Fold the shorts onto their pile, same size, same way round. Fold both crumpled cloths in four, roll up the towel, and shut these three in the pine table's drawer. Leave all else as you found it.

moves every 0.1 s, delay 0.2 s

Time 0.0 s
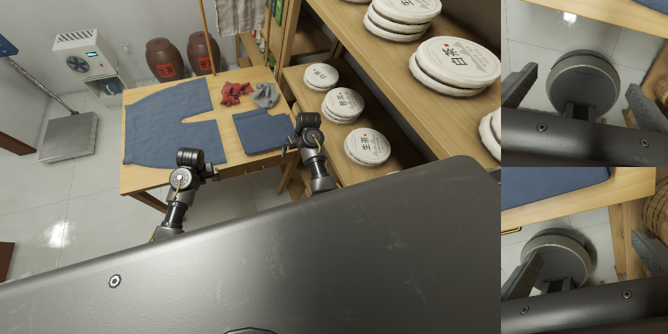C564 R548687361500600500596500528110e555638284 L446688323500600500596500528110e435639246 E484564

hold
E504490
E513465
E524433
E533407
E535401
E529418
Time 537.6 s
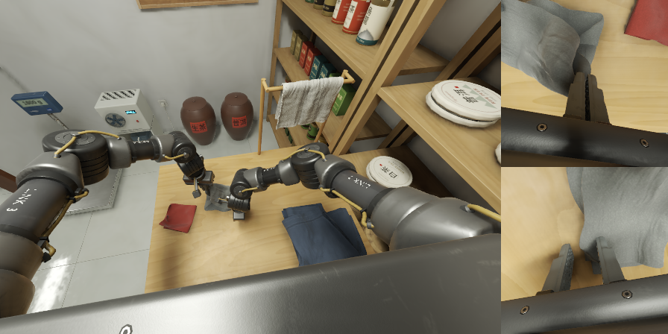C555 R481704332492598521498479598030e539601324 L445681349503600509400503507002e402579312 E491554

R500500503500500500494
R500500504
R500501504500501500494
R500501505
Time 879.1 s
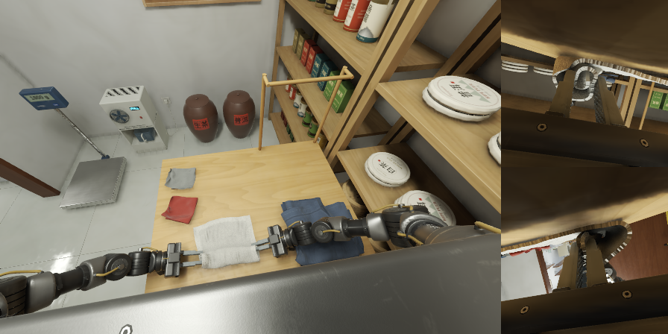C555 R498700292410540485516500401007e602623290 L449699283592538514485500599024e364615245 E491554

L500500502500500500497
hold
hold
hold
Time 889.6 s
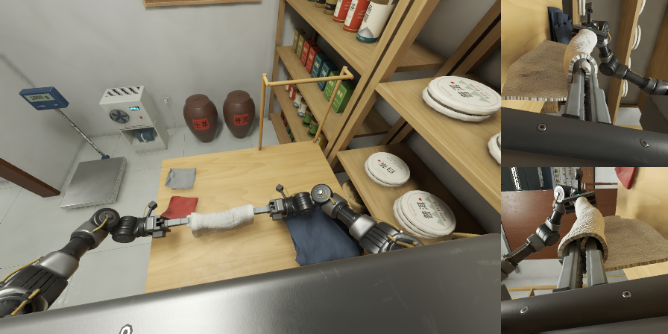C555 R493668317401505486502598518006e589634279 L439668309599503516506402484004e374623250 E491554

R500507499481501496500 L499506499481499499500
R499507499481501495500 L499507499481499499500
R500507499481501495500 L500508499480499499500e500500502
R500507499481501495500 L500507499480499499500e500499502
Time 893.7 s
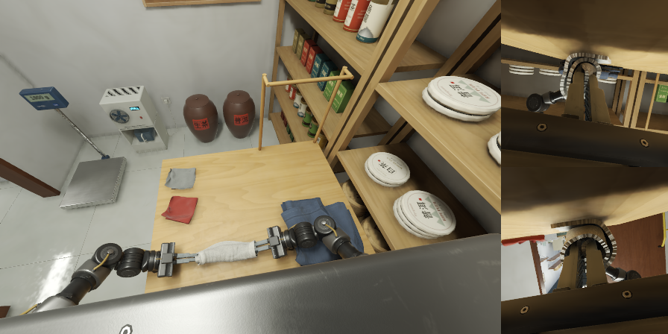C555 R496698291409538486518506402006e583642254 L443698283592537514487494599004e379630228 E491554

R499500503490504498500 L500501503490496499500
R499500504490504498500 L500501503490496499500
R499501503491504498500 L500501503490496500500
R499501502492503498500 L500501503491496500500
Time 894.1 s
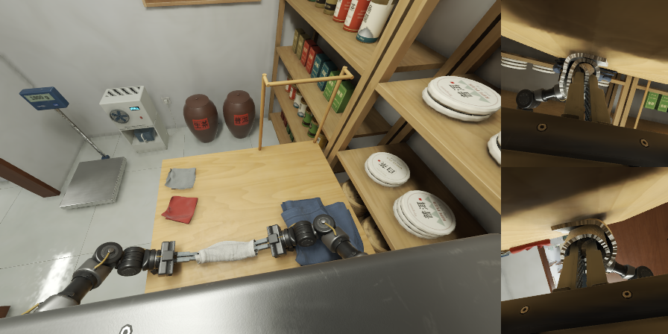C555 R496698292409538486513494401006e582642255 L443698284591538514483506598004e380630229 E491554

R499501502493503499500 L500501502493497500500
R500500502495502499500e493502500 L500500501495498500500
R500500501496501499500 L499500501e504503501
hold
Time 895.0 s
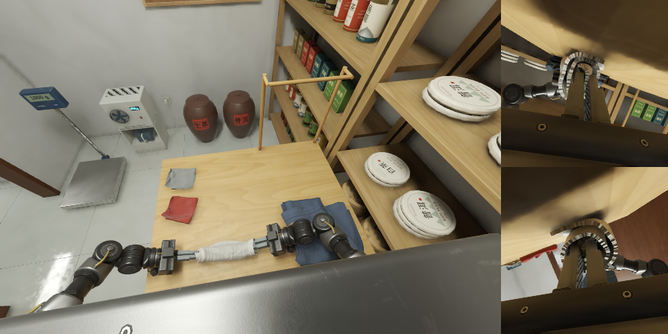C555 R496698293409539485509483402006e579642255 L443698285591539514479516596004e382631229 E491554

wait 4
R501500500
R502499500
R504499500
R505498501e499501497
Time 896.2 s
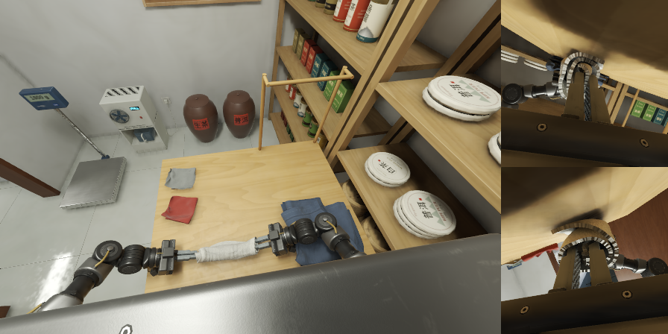C555 R498697294409539485509483402012e579643254 L443698285591539514479516596004e381631229 E491554

R509497502e502499498
R509497501e501500497
R508498501e500500498
R508497501e502499499
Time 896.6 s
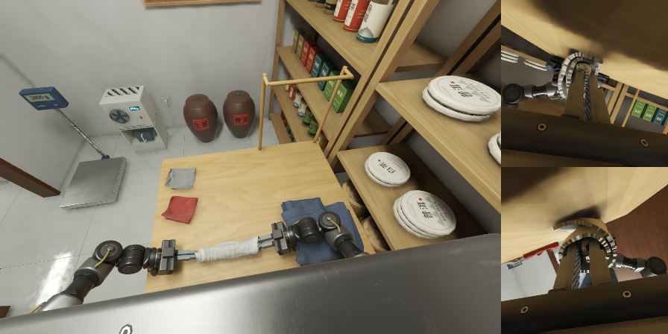C555 R501696294409539485509483402012e581642254 L443698285591539514479516596004e381631229 E491554

R508497501e502499499
R507498501
R505499501
hold
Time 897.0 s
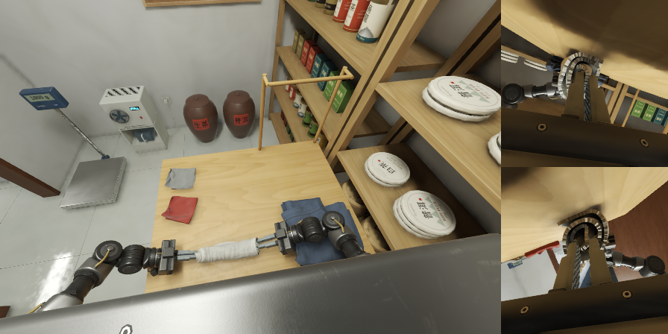C555 R504695295409539485509483402012e581642253 L443698285591539514479516596004e382631229 E491554

R501499500
hold
hold
hold
hold
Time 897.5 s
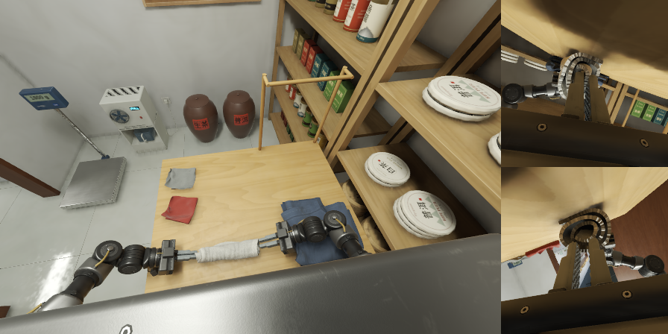C555 R505695295409539485509483402012e582642253 L443698285591539514479516596004e382631229 E491554

hold
L500500500499500499510
L500500500499500499507
hold
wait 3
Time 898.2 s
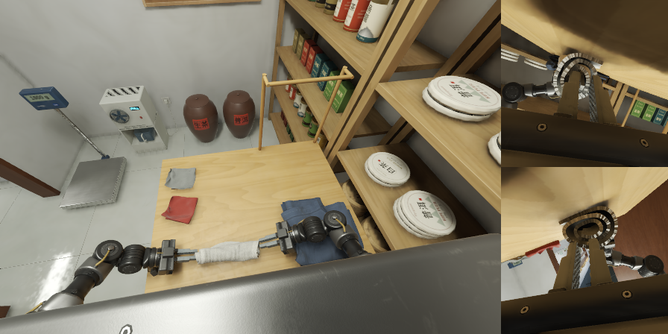C555 R505695295409539485509483402012e582642253 L443698285591539513479517596011e382631229 E491554

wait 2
R500500500501500500500
R500499500502500500500 L499500500
R501498500503499500500e505499500 L497499499501500501500
R501497500505498500500e508498501 L496499499
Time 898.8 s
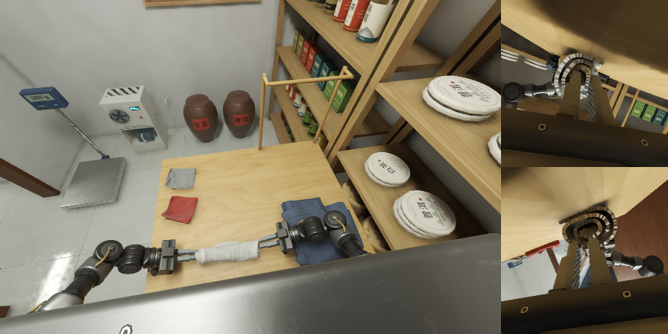C555 R505695295409539485509484402012e582642253 L443698285591539513479517596011e382631229 E491554

R501496500507497499500e511497502 L495499499501500501500
R500496500509496499500e513496501 L493498500501501501500
R501495500510495498500e514496501 L492498499
R501494500510495498500e511497500 L491498499502501501500
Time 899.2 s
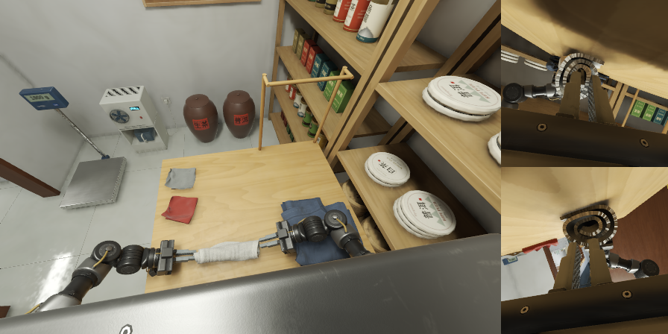C555 R505694295410541486512491401012e584641253 L441698285591540514479515596011e381631228 E491554

R501494500511495499500 L492498498
R501494499511495499500 L492497499502500501500
R501495500511495499500 L493497499501501501500
R501494500510495498500 L492498499502501501500
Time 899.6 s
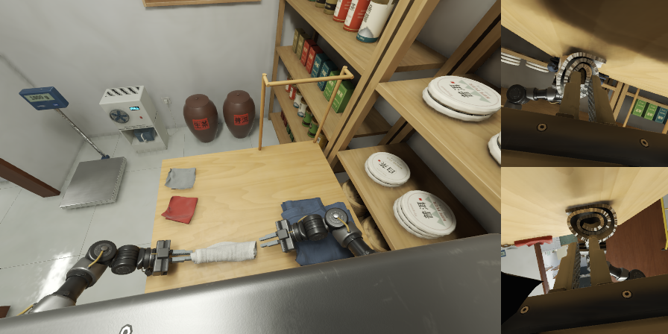C555 R506692295412545486518504402012e589640253 L438697284590540514480513597011e379630228 E491554

R501494501510496499500 L492498499
R501495500509496499500 L493499499501500501500
R500496500507497499500 L495499499
R500497500505497499500 L496499499501500501500
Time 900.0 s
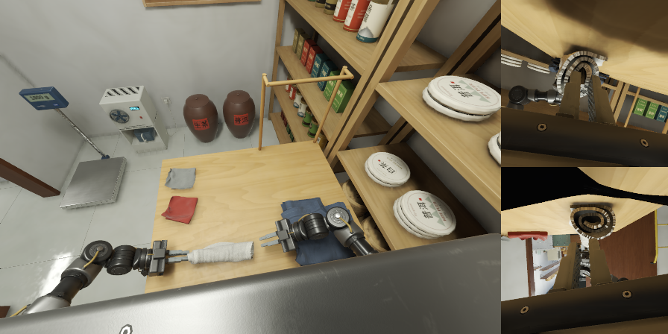C555 R506689295413548487525518405012e591639252 L435696284590541514480511597011e377628227 E491554

hold
hold
hold
L500501500
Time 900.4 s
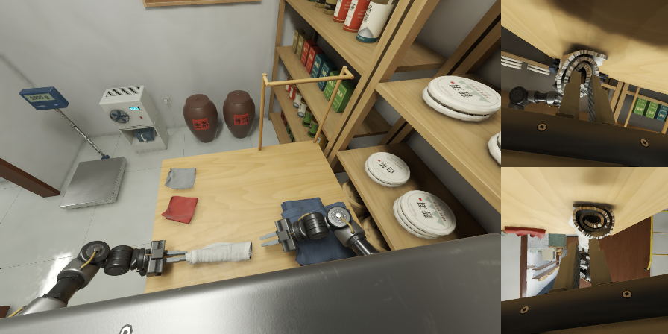C555 R506689295414550487527522406012e591639252 L434696284590542514480510597011e376628227 E491554

L500501500500500500504
L500502501
L500503502500500500507
L500504503
L500504503500500500504
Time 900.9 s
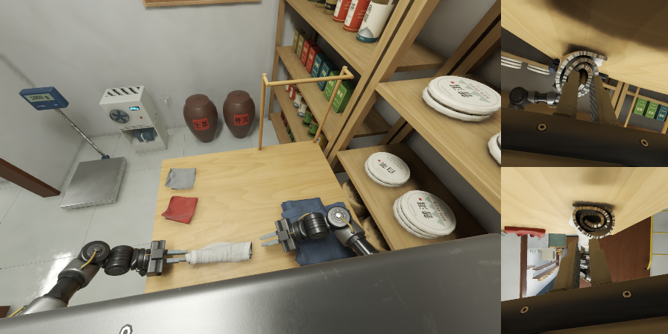C555 R506689295414550487527522406012e591639252 L434696284590542514480510597015e376628227 E491554

L500504502
L500504502
L500503501
L499502501
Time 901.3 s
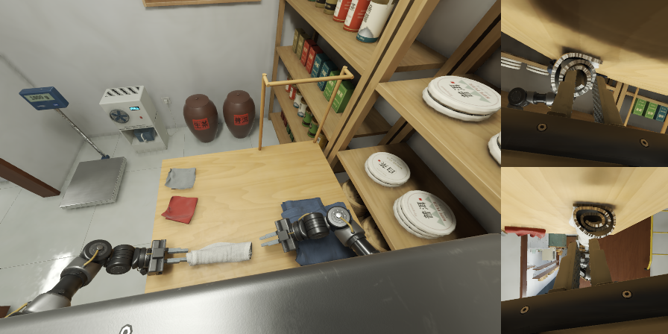C555 R506689295414550487527522406012e591639252 L434698285590542514480510597022e377628229 E491554

L498502499
L496501499500500500503
L495501499
L494500500
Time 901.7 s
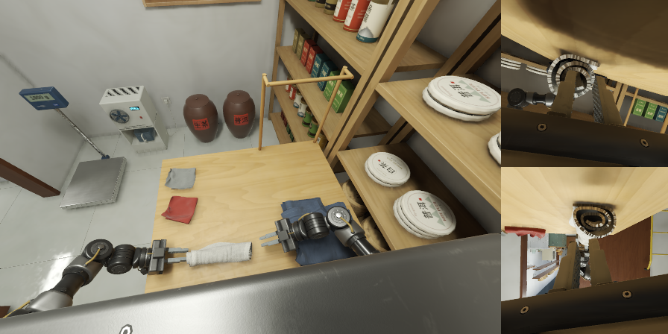C555 R506689295414550487527522406012e591639252 L433699285590542514480510597022e377628230 E491554

L495500499
L495500499
L496500499
L495500499
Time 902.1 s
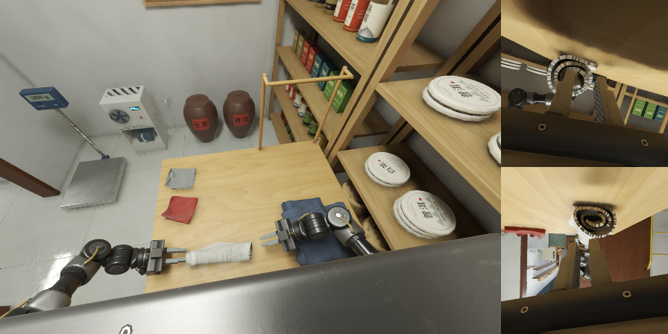C555 R506689295414550487527522406012e591639252 L431699285590542514480510597025e376628231 E491554

L495499499
L495499499
L495499500
L495499500
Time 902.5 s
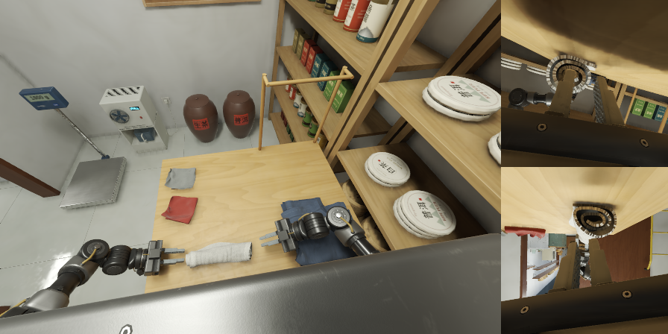C555 R506689295414550487527522406012e591639252 L430699284590542514480510597025e375627231 E491554

L496499500
L497499499
L498499499
L498499499
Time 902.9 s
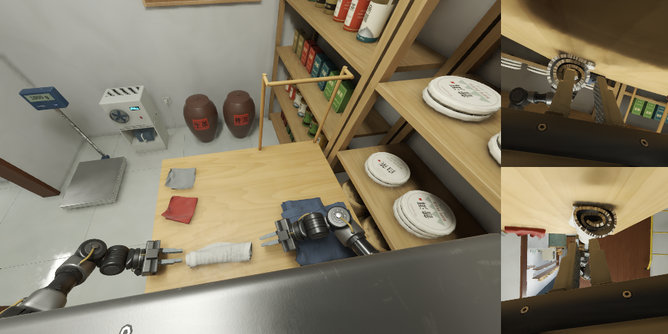C555 R506689295414550487527522406012e591639252 L428699284590542514480510597025e375627232 E491554

L499499500
hold
hold
R501498500501500500500 L500498500501501501500
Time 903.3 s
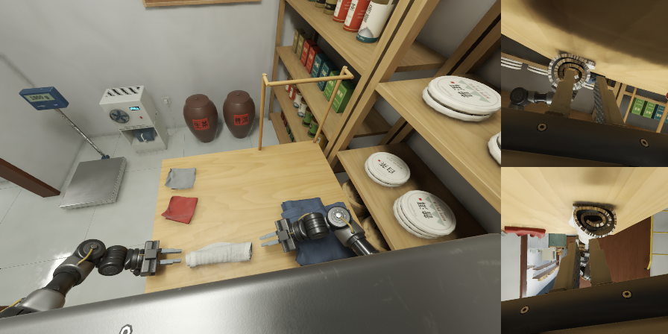C555 R506689295414550487527522406012e591639252 L427698284590542514480510597025e374626231 E491554

R501496500502499499500 L500496500503503502500
R502494500504498498500 L500493500506505504500
R502492500505497498503 L500490501508506506503
R503489501506496498500 L499487503510507508500
R504487501507496497504e512495507 L498484504511509509500
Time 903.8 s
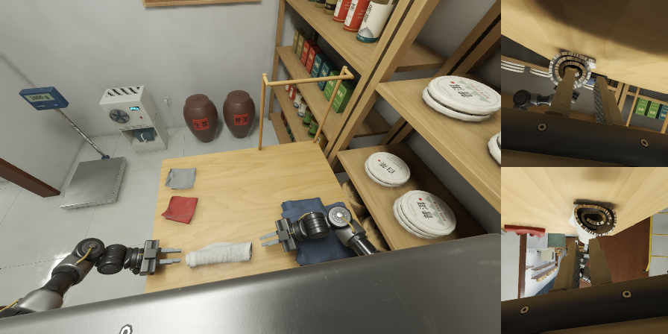C555 R506688295415551487529524407012e592639252 L427697284589544513483506598025e373626231 E491554

R504486503507495497500e515493509 L498483507513510510500
R504487503507495497500e515492511 L498483509513510510500
R504487504507495497500e513493512 L498484510513510510500
R503487503508495497500e513493511 L497484512513510510504
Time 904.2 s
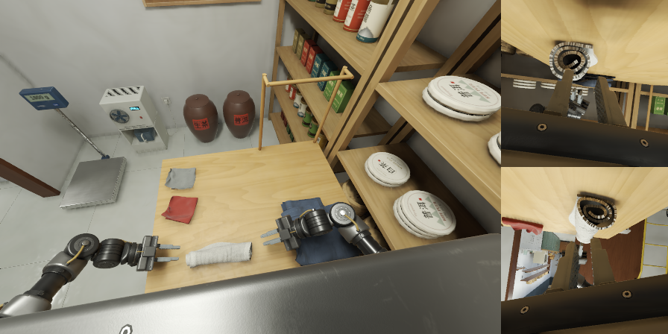C555 R507683295417555487534531411016e596637254 L427692286585552510494491599028e370623228 E491554

R503487504508495497500 L497485512513510510500
R503487504508495497503 L497484514513510510505
R504488505507495497500 L497485515513510510500
R503487506507496497500e509493513 L497485516513511510500
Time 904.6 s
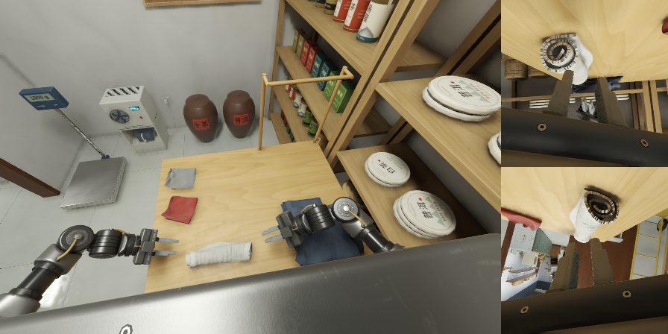C555 R509677297421560488542539418016e601634259 L425685291577563509512472595033e365619229 E491554

R503488507508499497500e510493507 L497485516512511510500
R503488507508502498500 L497485517510512511504
R502488508509505499500 L497484519508513511500e492487529
R502488510509507499503 L497484522507514512500e490483537
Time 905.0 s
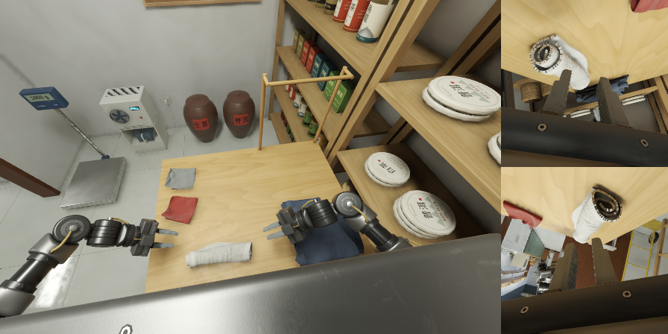C555 R510673299424564491547545424019e604632261 L424679296570571510529460587037e363616233 E491554

R503488512510508499500 L496484526507514512500e490479542
R503488514510509499504 L496485529507514512503e492477545
R503488515510509499500 L496485532507514511500e495475547
R502489515509509499500 L496485534507514511500e498473548
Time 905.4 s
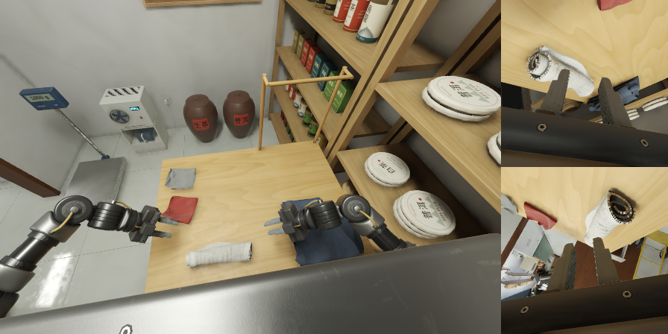C555 R511669303425566504542552426022e605632258 L423674304560579506548458577037e360611244 E491554

R502489516509508499500 L496485536507514511500e502473549
R501490516509508499500 L496486537507514512503e505472548
R501489517510508499500 L496488538507514512500e508471547
R501489517510509499503 L496489538507514512500e511470545
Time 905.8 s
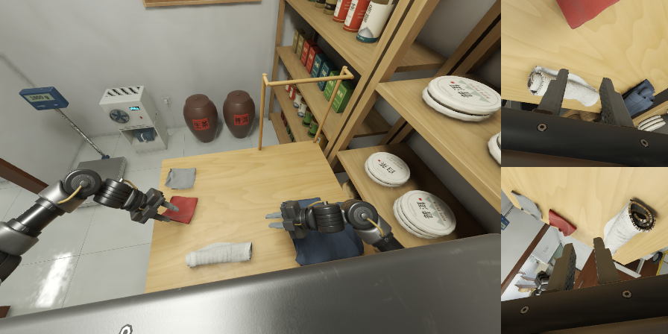C555 R512665308427565520535561428023e605633252 L422668316549587503567460563040e359601262 E491554

R501489516509509499500 L496490538506513512500e513470543
R501490516509510498500 L496491538506513511500e516473540
R501491517509513497500 L496493538505513511500e519473539
R502491518509516496500 L495494538504512511503e522475537
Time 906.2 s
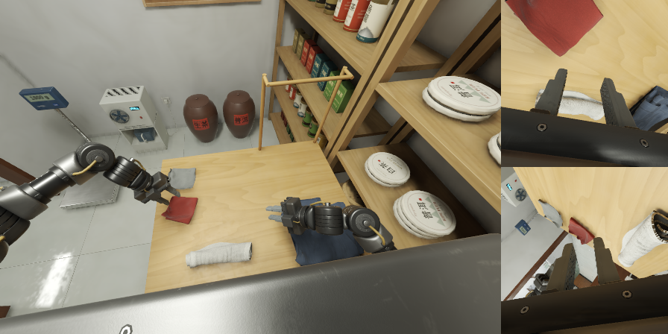C555 R512661315431563536528569433024e602635246 L420664331535593504583467545043e362590279 E491554

R502491518508517495500 L495494539504512511500
R502491519508517495500 L495495539503512510500e529480534
R502491519508517495500 L495495541503512510500e533481533
R503493517507517495503 L496495539503511510500e534483530
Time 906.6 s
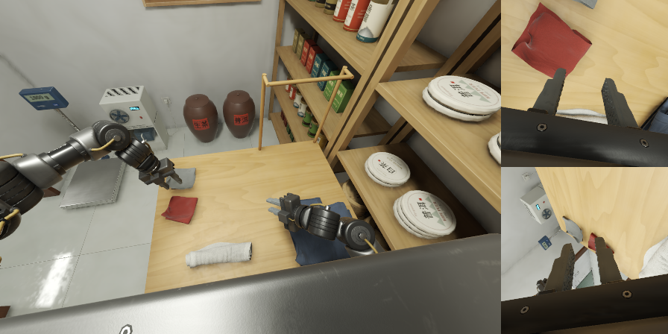C555 R513657321442561554519575437026e589639235 L418662345523597504593477529046e370581293 E491554

R503496511505512496500e437497467 L497496527502507507500
Re486498490
Re523501506
R501499500500501500500e529501511 L502500501501500501500
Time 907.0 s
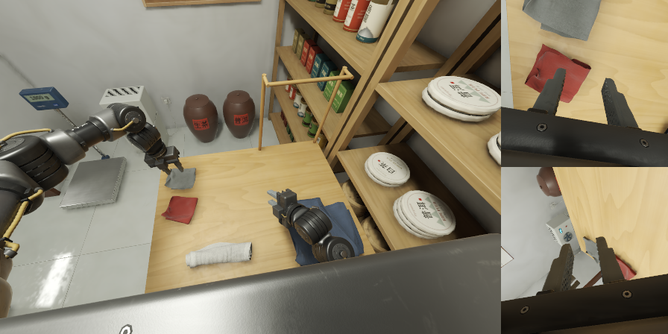C555 R514655328459558570512580441029e563641219 L416660360511599505598488515046e383575305 E491554

R501497506502505499500e494500499 L500500512501503503500
R501494512505511497500 L497499527502507506500
R500495512505511497500e440496482 L496498528502508506500
Re479499496 L497499516
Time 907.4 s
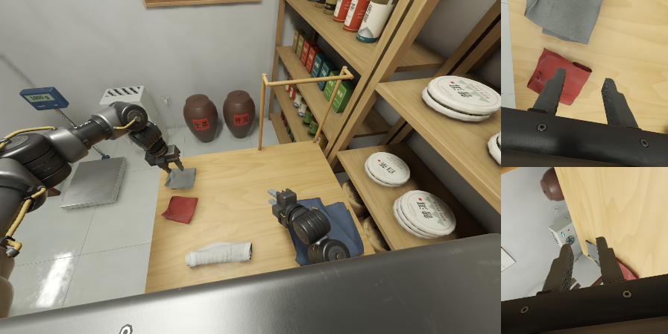C555 R514654328460558571511580441029e567641221 L416660361510599505598490514046e383575305 E491554

R501500502501502499500e517504510 L498500504
Re529505516
R502499502501503500500e516504513 L502499504501501502500
R501497507503506498500e485501503 L499500515501504504500
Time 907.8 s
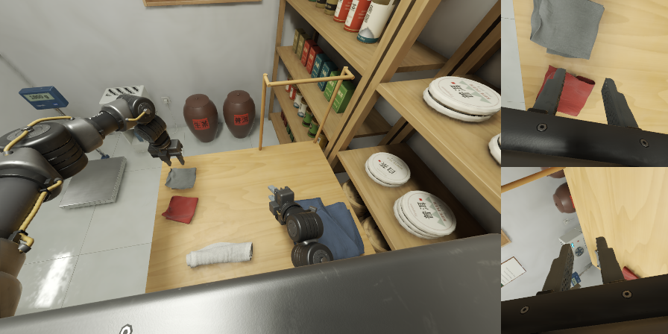C555 R515653331469556577508582444029e558641218 L416660368505600506600494507046e393572310 E491554

R499496510504508497500e464498496 L496500523502506505500
R499497509503508497500e466497496 L496500522501506504500
R501498506502506498500e480498500 L498499515501504503500
hold
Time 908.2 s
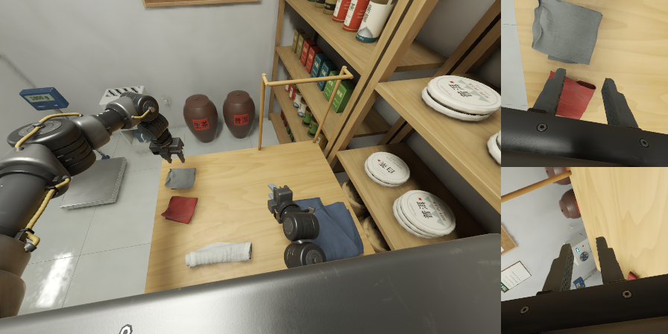C555 R514652334475554581506584446029e555641221 L415660373501600507600498503046e397571313 E491554

L501499501
hold
hold
hold
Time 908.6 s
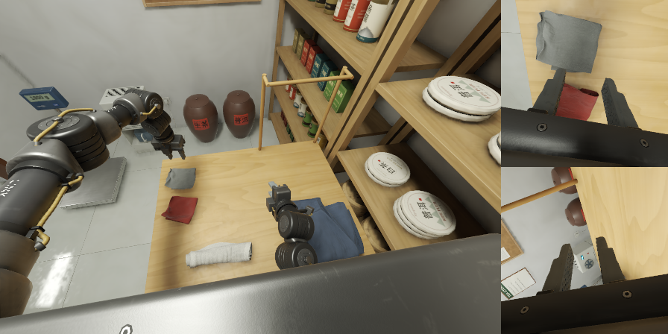C555 R515652335480553583504585447029e550641221 L414659376499600508600501499046e403570315 E491554

hold
R501502500 L501502500
R501506500e500507500 L501506500e499506500
R500514499e499514500 L500514500e499514500
